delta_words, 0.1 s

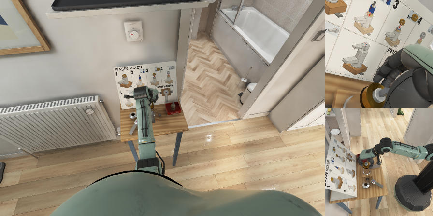R -82 767 614, 1 100 0, 24 0 97, 54, tips 19 19 149, 31 92 150, 8 92 150, -13 49 79. Camera 1758, 0 80 61, 100 0 0

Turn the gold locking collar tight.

R right 0 ccw 16 tipleft 1 open 1t500500500i500501500m500500500r500500500
